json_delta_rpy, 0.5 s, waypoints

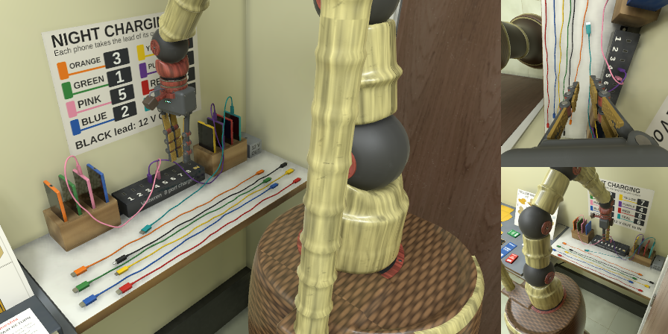R 558 -36 168, 0 -1 -100, 98 21 0, 23. Base. Camera -239 533 695, 60 -62 -51, -72 -70 0

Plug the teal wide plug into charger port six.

{"arm": {"position": {"x": 2.6, "y": 94.3, "z": -64.9}, "rotation": {"roll": 0.5, "pitch": -0.1, "yaw": 0.4}}, "base": {"forward": 0.6, "left": -0.2, "turn_left": 0.0}}
